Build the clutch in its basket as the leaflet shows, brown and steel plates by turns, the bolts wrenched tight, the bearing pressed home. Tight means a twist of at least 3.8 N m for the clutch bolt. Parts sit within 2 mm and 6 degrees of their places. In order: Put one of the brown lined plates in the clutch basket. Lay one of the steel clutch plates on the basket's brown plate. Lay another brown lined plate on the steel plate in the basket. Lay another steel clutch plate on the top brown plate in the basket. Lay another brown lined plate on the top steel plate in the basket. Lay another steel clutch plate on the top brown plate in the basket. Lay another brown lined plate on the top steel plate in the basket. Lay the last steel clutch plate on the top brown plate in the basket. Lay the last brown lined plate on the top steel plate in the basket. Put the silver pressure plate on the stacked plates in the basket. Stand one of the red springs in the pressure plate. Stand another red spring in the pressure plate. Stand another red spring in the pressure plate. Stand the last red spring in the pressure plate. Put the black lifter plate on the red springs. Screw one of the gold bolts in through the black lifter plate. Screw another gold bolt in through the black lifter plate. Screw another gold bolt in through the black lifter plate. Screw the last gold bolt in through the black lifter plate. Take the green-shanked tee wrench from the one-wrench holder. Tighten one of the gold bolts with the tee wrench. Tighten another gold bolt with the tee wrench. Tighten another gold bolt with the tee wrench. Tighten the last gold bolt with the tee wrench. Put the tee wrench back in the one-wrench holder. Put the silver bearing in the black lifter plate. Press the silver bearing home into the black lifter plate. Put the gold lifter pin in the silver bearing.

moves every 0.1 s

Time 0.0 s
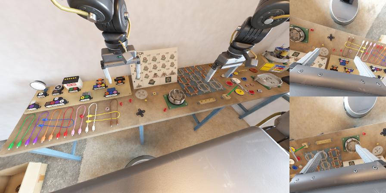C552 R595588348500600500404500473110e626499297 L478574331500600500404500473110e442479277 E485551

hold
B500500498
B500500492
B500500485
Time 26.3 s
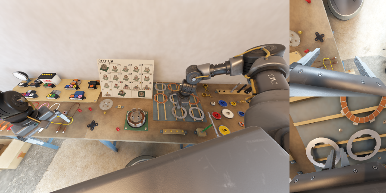C552 R562656349500600500500500600016e611553334 L395618290500600500447500415110e353524253 E485551

R472464489500520500500
R457470484500529500500
R447480480499536500500 L499500500
R443486477499540500500e447492522
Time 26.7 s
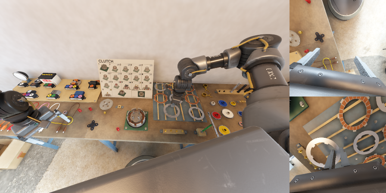C552 R546644343500600501539499592016e600548340 L395618290500600500447500415110e353524254 E485551

R443486476500541500500
R443485477500542500500
R443486477500542500500
R443486477499541500500e434483506
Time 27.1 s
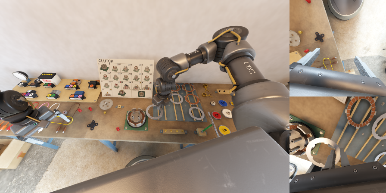C552 R522638333500600501584499553016e574544347 L395617290500600500447500415110e353524254 E485551

R443487477499541501500e433479500
R450492480500536501500e444488497 L500500500
R459500483500530500500
R476512490500519500500
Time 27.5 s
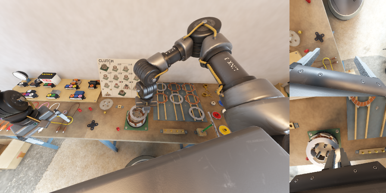C552 R500635325501600500600499503016e550539347 L395617290500600500447500415110e353524254 E485551

R490522496500508501500
R499524500500502501500
R501519500
R500510500 L500500499
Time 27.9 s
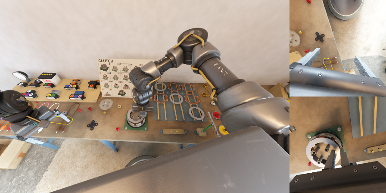C552 R497644323500600500600500496016e545547347 L395617290500600500447500415110e353524253 E485551

hold
R500500500
L500500500
hold
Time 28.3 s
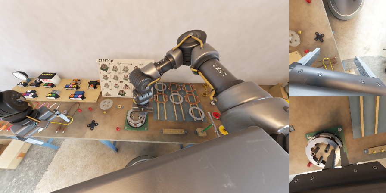C552 R497645324500600500600500496016e546548347 L395617290500600500447500415110e353524253 E485551

hold
R501501500
R501502500500500500510
R500502500500500500505
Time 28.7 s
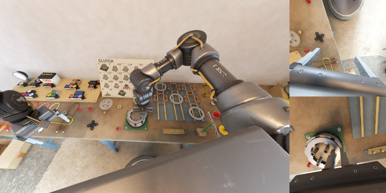C552 R498645324500600500600500496017e546548347 L395617290500600500447500415110e353524253 E485551

hold
hold
hold
hold
R500498500
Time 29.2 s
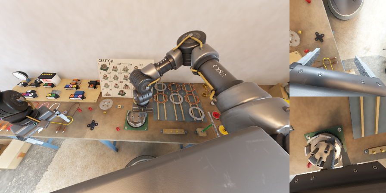C552 R497645324500600500600500496021e546548347 L395617290500600500447500415110e353524253 E485551

R500490500
R501480500
R503468502500497500500
R507464507500492500505
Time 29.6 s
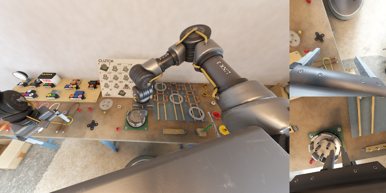C552 R498637324500600500600500498021e547542347 L395617290500600500447500415110e353524253 E485551

R516477516500479500500e525477500
R526498526500467500500e534491502
R534514535500458500500e540505503 L501500501
R538523539500452500500e541512502
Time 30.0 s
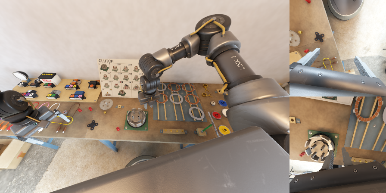C552 R508634334500600501592500540026e561538347 L395617290500600500447500415110e353524254 E485551

R539527539500450500500e537512500
R538526538500451500500e535513499
R537525538500451500500e530512498
R535524536501453500500e525510497
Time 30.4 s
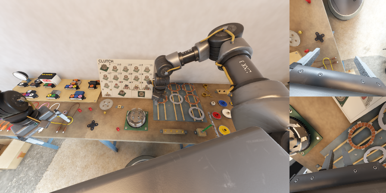C552 R524645351500600500542500591026e575543347 L395618290500600500447500415110e353524254 E485551

R527519528501464500500e516507498
R517512518501477500500
R508505508500488500500
R502502501
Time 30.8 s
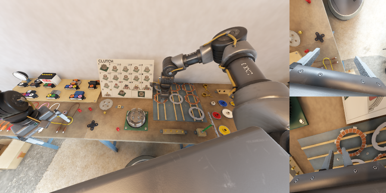C552 R532652359500600500504500600026e580546346 L395618290500600500447500415110e353524254 E485551

hold
R500500500
hold
R500505501
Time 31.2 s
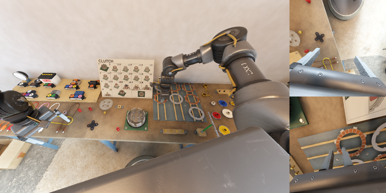C552 R532652360500600500504500600026e580546346 L395618290500600500447500415110e353524254 E485551

R500511501e500512501
R499516501e502519501
R500518501e501519501
R500515500
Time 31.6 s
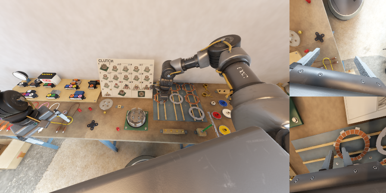C552 R532658360500600500504500600026e580552346 L395617290500600500447500415110e353524253 E485551

R500511500501499500481
R501507499
R500502499500500500500
hold
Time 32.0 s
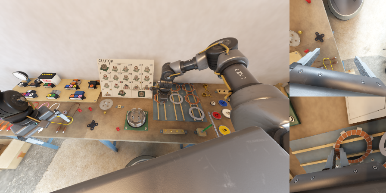C552 R532661360500600500504500600013e580554347 L395617290500600500447500415110e353524254 E485551

hold
hold
R501498500
R501490499
R502481496500499500500
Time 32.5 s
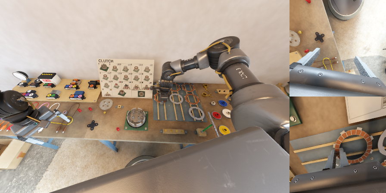C552 R533658359500600500503500600013e580553346 L395617290500600500447500415110e353524253 E485551

R510474484500497500500
R518470471500494500500
R523471461500491500500
R522473455500490500500
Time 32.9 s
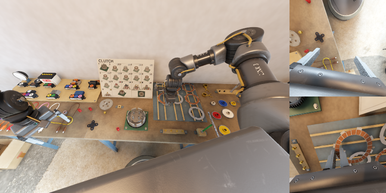C552 R540646347500600501493499600013e590545343 L395617290500600500447500415110e353524254 E485551

R507475453499489500500e509481494
R487476455499489500500e485480502
R466480464499491499500
R452484473499493499500
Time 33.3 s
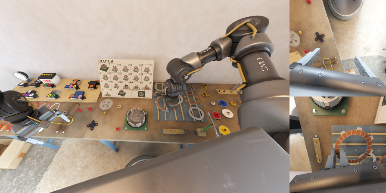C552 R532637330500600500479500598013e586537344 L395618290500600500447500415110e353524254 E485551

R446487478500494500500
R446488478500495500500e437488505
R448488479500495500500e439489500
R447488479500495501500e441489495
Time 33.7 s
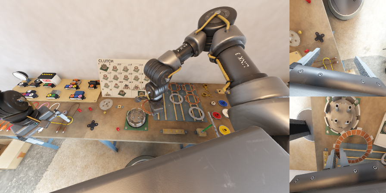C552 R509631320500600500471500596013e559532346 L395617290500600500447500415110e353524254 E485551

R447492480500495501500e443493492
R451498481500495500500e449498492
R464510486499496500500e461510494
R478521492e474519497
